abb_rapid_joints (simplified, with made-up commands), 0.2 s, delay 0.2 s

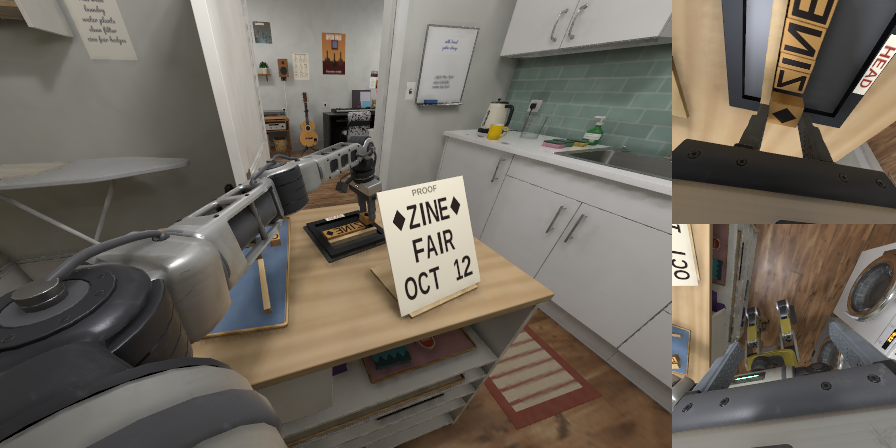R joints 164 32 -117 88 -31 110 -128, 300 -163 429, 0 0 -100, 0 -100 0, 110. L joints 86 39 -75 32 -97 83 155, 618 435 70, 19 -6 -98, 30 95 0, 39. Torso joints 338. Base. Head 45 32. Camera 104 63 414, 60 60 -52, 71 -71 0
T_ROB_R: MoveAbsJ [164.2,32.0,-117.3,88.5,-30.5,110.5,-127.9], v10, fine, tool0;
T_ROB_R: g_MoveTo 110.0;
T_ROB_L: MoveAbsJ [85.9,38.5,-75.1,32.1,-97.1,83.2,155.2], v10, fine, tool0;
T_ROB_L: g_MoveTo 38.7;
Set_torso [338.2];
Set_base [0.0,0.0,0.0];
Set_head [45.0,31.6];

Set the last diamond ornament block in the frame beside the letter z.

T_ROB_L: MoveAbsJ [85.9,38.0,-75.1,31.3,-97.1,82.9,155.0], v20, fine, tool0;
T_ROB_L: g_MoveTo 32.7;
